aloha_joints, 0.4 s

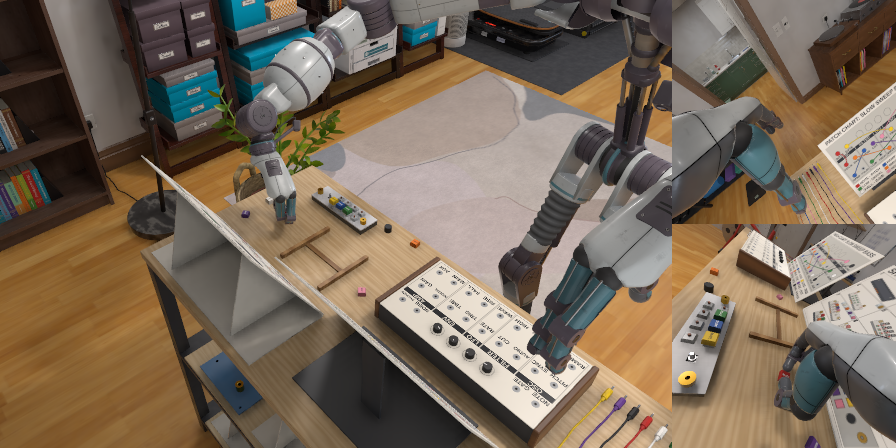R joints 81 48 -86 68 118 -56 -75, 755 -317 26, 0 0 -100, 20 98 0, 3, tips 24 40 133, 27 73 136, 8 55 82. L joints 99 64 -60 88 73 -80 20, 770 488 483, 0 0 -100, -100 0 0, 119, tips 22 14 152, 30 -130 154, 6 -130 154. Torso joints 534. Base. Camera 1186 668 936, -38 -65 -66, -86 52 -1
[1.722, 1.117, -1.040, 1.532, 1.272, -1.403, 0.355, 1.00, 0.022, 0.014, 0.152, 0.030, -0.130, 0.154, 0.006, -0.130, 0.154, 1.415, 0.846, -1.501, 1.183, 2.066, -0.982, -1.316, 0.03, 0.024, 0.040, 0.133, 0.027, 0.073, 0.136, 0.008, 0.055, 0.082, 0.534, 0.000, 0.000, 0.000]

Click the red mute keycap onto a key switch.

[1.724, 1.118, -1.038, 1.535, 1.272, -1.405, 0.356, 1.00, 0.022, 0.014, 0.152, 0.030, -0.130, 0.154, 0.006, -0.130, 0.154, 1.454, 0.872, -1.535, 1.233, 2.072, -0.957, -1.265, 0.00, 0.025, 0.047, 0.131, 0.028, 0.066, 0.132, 0.009, 0.056, 0.078, 0.533, 0.000, 0.000, 0.000]
